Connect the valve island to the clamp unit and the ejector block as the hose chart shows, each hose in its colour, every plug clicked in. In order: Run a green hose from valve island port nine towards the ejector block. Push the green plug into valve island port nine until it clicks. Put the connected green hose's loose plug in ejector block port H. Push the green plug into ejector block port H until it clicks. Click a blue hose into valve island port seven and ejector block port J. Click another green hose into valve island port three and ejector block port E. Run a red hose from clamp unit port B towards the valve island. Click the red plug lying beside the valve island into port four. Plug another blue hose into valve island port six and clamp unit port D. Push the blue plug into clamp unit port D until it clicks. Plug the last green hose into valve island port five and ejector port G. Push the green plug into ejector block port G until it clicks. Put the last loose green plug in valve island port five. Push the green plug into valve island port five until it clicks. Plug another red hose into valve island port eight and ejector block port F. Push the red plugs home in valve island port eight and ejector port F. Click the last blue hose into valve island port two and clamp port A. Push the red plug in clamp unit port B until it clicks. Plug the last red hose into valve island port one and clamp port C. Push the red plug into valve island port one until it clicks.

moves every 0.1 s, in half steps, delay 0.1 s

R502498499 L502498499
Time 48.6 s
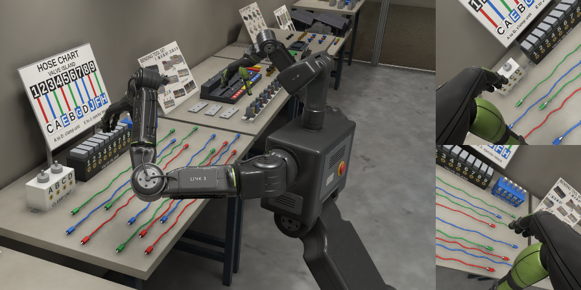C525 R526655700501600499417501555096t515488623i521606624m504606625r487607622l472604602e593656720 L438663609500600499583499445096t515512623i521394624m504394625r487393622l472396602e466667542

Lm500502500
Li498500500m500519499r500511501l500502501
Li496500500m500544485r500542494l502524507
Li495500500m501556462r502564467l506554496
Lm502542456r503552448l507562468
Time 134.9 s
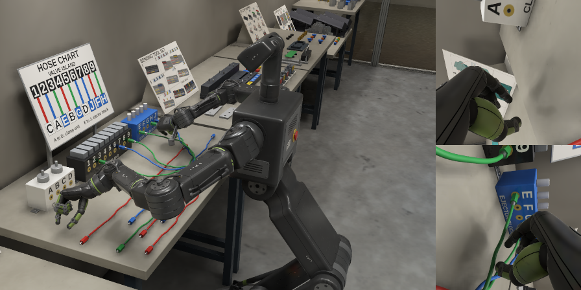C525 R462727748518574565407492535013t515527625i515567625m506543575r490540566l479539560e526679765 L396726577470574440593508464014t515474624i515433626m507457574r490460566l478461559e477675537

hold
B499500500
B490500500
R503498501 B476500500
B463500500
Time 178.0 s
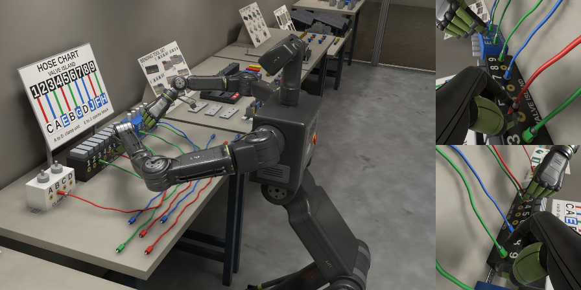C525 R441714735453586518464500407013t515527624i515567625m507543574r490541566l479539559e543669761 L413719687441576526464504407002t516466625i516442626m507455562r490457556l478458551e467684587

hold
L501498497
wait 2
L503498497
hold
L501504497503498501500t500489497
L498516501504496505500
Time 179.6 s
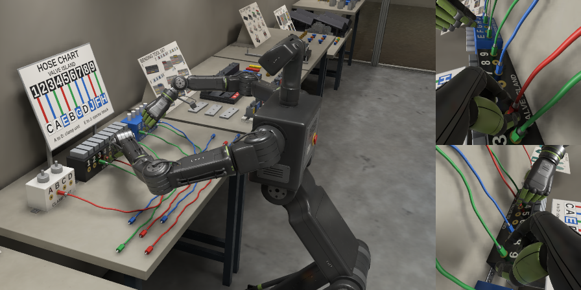C525 R441714735453586518464500407013t515527624i515567625m507543574r490541566l479539559e543669761 L410726689437573525467504406002t516466625i516442626m507455562r490457556l478458551e468688589

L489496498
L492496497t500486495i502515494
Lt500483494i502516494
Lt501481493i503518493
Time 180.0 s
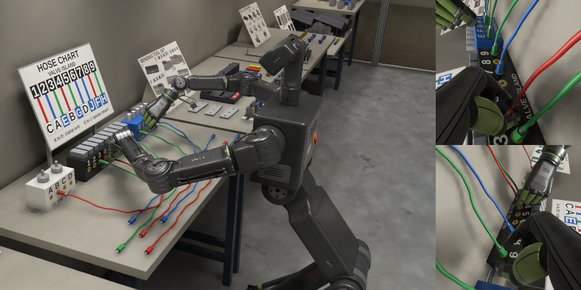C525 R441714735453586518464500407013t515527624i515567625m507543574r490541566l479539559e543669761 L410726689437573526467504406002t516465624i516442626m507455562r490457556l478458551e468688590

Lt501480493i504520492
Lt502476490i505525489e497492503
L497498499t502475490
L498498501i501525488
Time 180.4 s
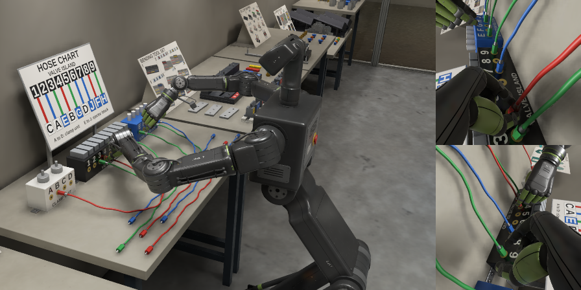C525 R441714735453586518464500407013t515527624i515567625m507543574r490541566l479539559e543669761 L410726689437573525467504406001t516465624i516442626m507455562r490457556l478458551e468687590

L490496497
L488496496
hold
hold
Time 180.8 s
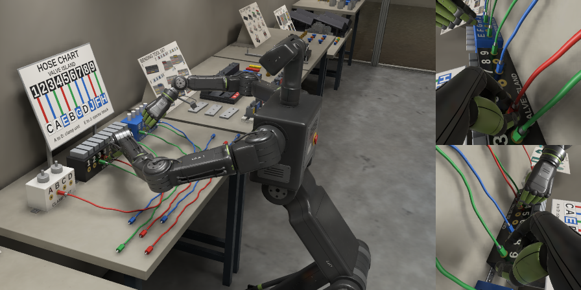C525 R441714735453586518464500407013t515527624i515567625m507543574r490541566l479539559e543669761 L409726689437573526467504406001t516465624i516443626m507455562r490457556l478458551e468687590

hold
L500496494499500498500
L509496490499502496500
L517496489498504494500
L524496489497504493500
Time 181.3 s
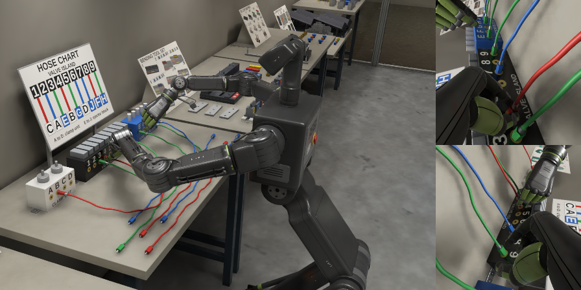C525 R440714735453587518464500407013t515527624i515567625m507543574r490541566l479539559e543669761 L411726688439575526465504406001t515465624i516443626m507455562r490457556l478458551e468687589

L518496491t502482493i503518493
L509496496t501488496i502511496
hold
Lt502487496
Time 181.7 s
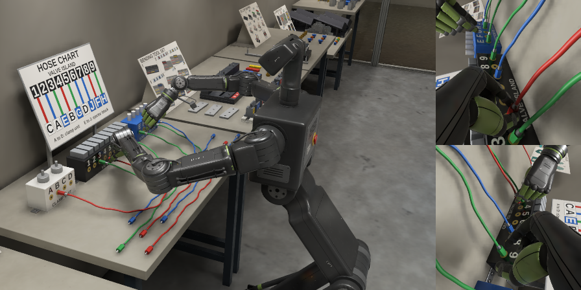C525 R441714735453586518464500407013t515527624i515567625m507543574r490541566l479539559e543669761 L413726687441577526465504407002t515466624i516442626m507455562r490457556l478458551e468687588

hold
hold
hold
hold
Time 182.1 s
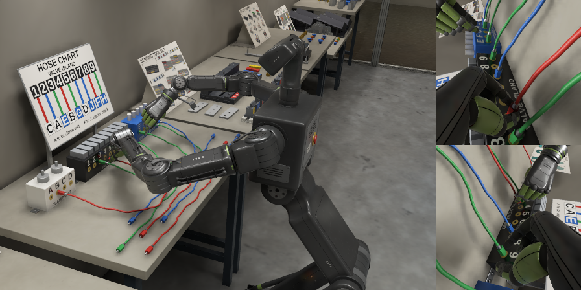C525 R441714735453586518464500407013t515527624i515567625m507543574r490541566l479539559e543669761 L413726687441577526465504407002t515465624i516442626m507455562r490457556l478458551e468687588

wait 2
L500498500502498499500
L498498501502496499500
L498498501501496502500
L498496501501496502500
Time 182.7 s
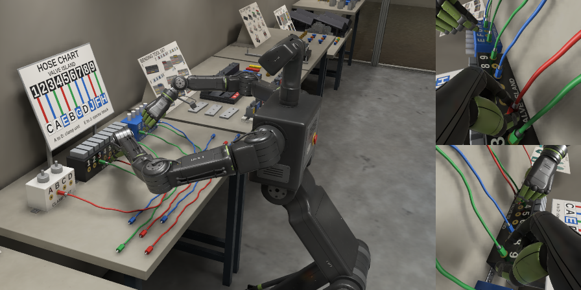C525 R441714735453586518464500407013t515527624i515567625m507543574r490541566l479539559e544669761 L412726688441577525466505406002t515465624i516442626m507455562r490457556l478458551e468687588

L496496501
L493498503
L491498504
L491498504
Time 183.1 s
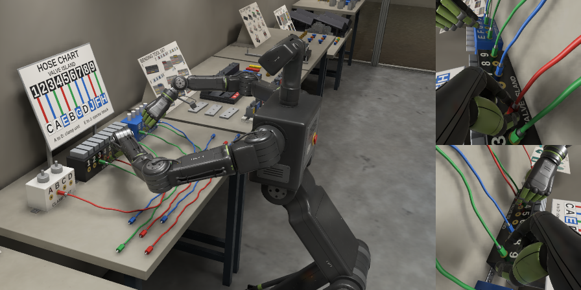C525 R441714735453586518464500407013t515527624i515567625m507543574r490541566l479539559e544669761 L411726688440576525467505406002t515465624i516442626m507455562r490457556l478458551e468687590

L492496501
L491494499t501486496i502513496
Lt500484494i502516494
L493498498t500482493i503518493
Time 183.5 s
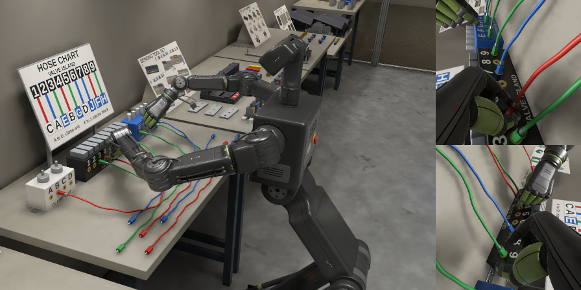C525 R441714735453586518464500407013t515527624i515567625m507543574r490541566l479539559e543669761 L410726689441577525467505406001t517465624i516441626m507455562r490457556l478458551e468687592

Lt500480492i504521491
L494498496t500478491i504524490
Lt500476490i503526488
hold
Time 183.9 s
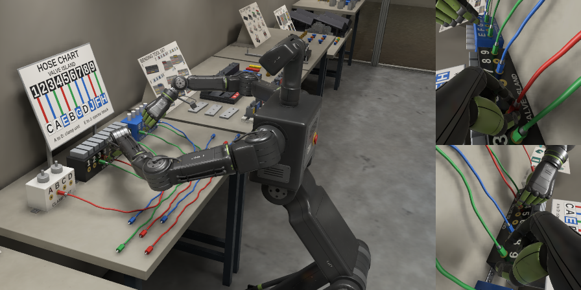C525 R441714735453586518464500407013t515527624i515567625m507543574r490541566l479539559e543669761 L409726689440576525467505406001t517464624i520442626m507455562r490457556l478458551e468687592

hold
Li504526489
hold
hold
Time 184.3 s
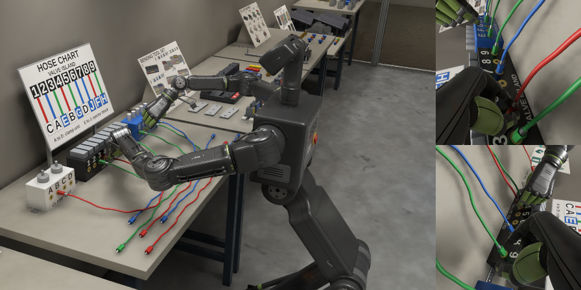C525 R441714735453586518464500407013t515527624i515567625m507543574r490541566l479539559e543669761 L409726689441577525467505406001t516464624i516442626m507455562r490457556l478458551e468687592

L493498494
hold
L489498494
L485498493
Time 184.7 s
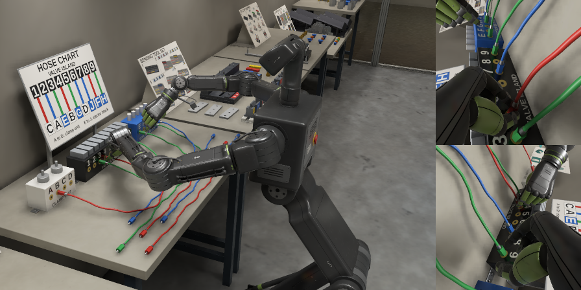C525 R441714735453586518464500407013t515527624i515567625m507543574r490541566l479539559e543669761 L409726689441577525467505406001t516464624i516442626m507455562r490457556l478458551e468687592

hold
hold
L487498494
hold
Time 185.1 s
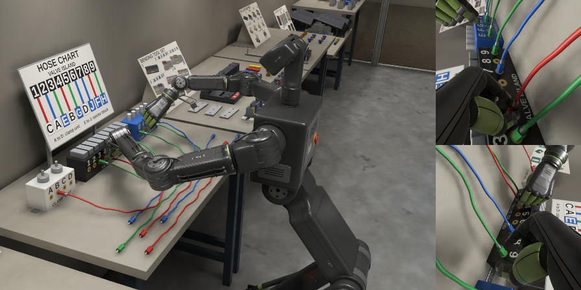C525 R441714735453586518464500407013t515527624i515567625m507543574r490541566l479539559e543669761 L409726689441577525467505406001t517464624i516441626m507455562r490457556l478458551e468687593

hold
L488498492t501474489i506529486
L486500490t501472488i506531485
L477498491t501472487i506531484
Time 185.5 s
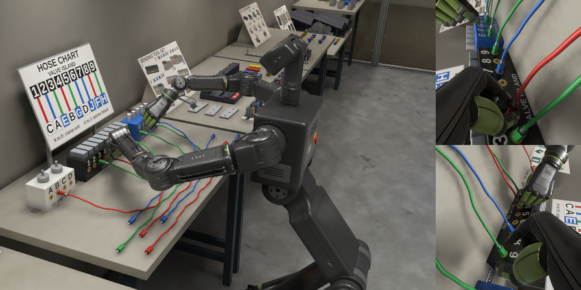C525 R441714735453586518464500407013t515527624i515567625m507543574r490541566l479539559e543669761 L409726689441577525467505406001t517464624i516441626m507455562r490457556l478458551e468687593

L471496492
L469494492t502472487i506532484
L474496493
L475496490
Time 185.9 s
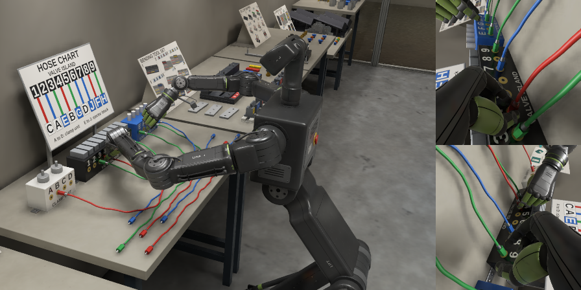C525 R441714735453586518464500407013t515527624i515567625m507543574r490541566l479539559e543669761 L407726689442577525466505406000t518463623i516441626m507455562r490457556l478458551e468687595

L476498492
L476500492
L478502493
L480500493
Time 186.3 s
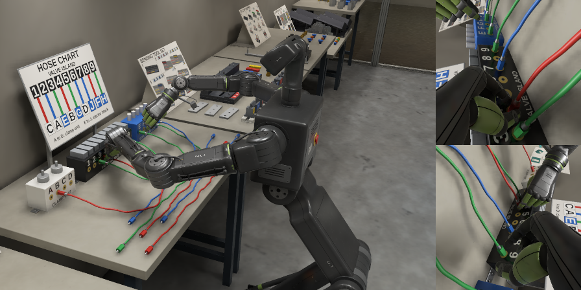C525 R441714735453586518464500407013t515527624i515567625m507543574r490541566l479539559e543669761 L407726689442577525466505406000t519463623i516441626m507455562r490457556l478458551e468687595

L482498492
L489498489
L498498488
L502500489
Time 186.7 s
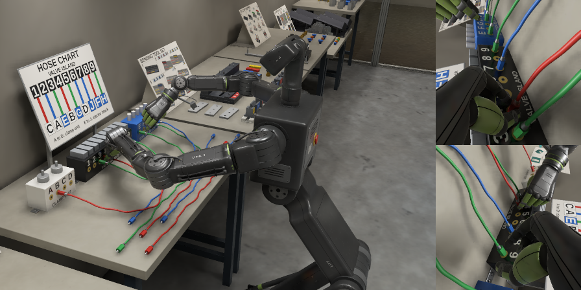C525 R441714735453586518464500407013t515527624i515567625m507543574r490541566l479539559e543669761 L407726689441577525466505406000t518463623i516440626m507455562r490457556l478458551e468687594

L505500490
hold
L503498490498498501500
hold
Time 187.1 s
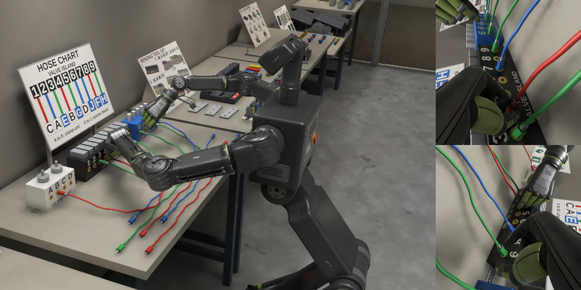C525 R441714735453587518464500407013t515527624i515567625m507543574r490541566l479539559e543669762 L407726689440576525467505406000t517462623i515440626m507455562r490457556l478458551e468687592

hold
R509496501500504500500 L502498495t503479492i505526489
R517498504501510502500 L501496497t501493498i502509498
R527500509503516503500 Lt500501500i500499500
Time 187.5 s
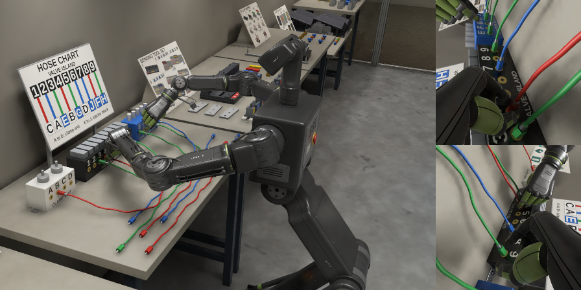C525 R442714736453586519462500407013t515527624i515567625m507543574r490541566l479539559e546669763 L407726689440576524467505406001t517463624i515440626m507455562r490457556l478458551e468687593

R534500515503522503500 L503494497t500503500i500497500
R541502518503526503500 L507482495t500505499i499496499
R548502520503530503500e551480521 L510468494500498500500t499509500i499494498m500501505r500502504l500502504
R551502521503532503500e550480519 L516456481500492500500t498506501i499496499m500501504r500501503l500501503
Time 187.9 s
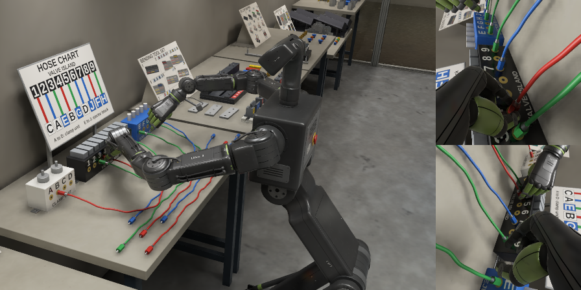C525 R449715740456585529447501415013t515527624i515567625m507543574r490541566l479539559e556666767 L408724689440576524468504405006t517467623i515436626m507455562r490457556l478458551e467685591

R552502523503532503500 L521452466500486500500i500498499m500501508r500502507l501502506e494472455
R551506521503532503500 L528470449500476500500i500501500m499500504r500501504l501501503
R549500522502532506500 L530486439503468501500m499499504r500500504l500500502
R549504522504532505500 L530502433502466499500m500500502r500500502l500500502
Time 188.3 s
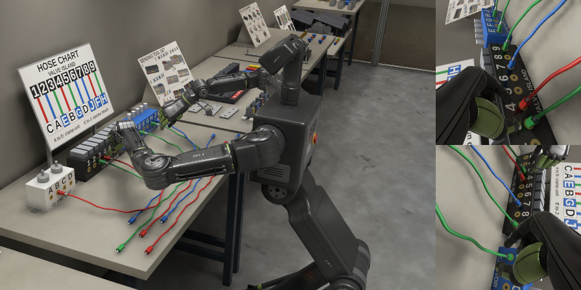C525 R460716746461583541429501430013t515527624i515567625m507543574r490541566l479539559e567664770 L413716680437576515481504402012t515472625i515433625m506456570r490459562l479461556e467682579

R550502524504534505500 L528500434502466499500t500501500m500500502r500500502l501501502
R550504524504534505500 L528500434500464500500m500500502r500500502l501501503
R550506526503532503500 L528498434500462500500m500500502r500500502
R550506526503532503500 L528498434500464500500m500500502r500501501
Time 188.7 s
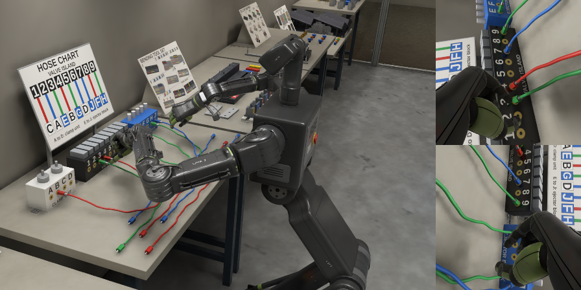C525 R471717751470580551414500449013t515527624i515567625m507543574r490541566l479539559e575667772 L419717666434576499507505400013t515473625i515433625m506456572r490459565l479461559e471685568

R552508525503532503500 L528500434500464500500i500499500r500501501
R552510525504534505500 L527502432501464502500m500500501
R550512526504534505500 L527502432501464502500m500500501
R550512526503532503500 L527504432500464500500
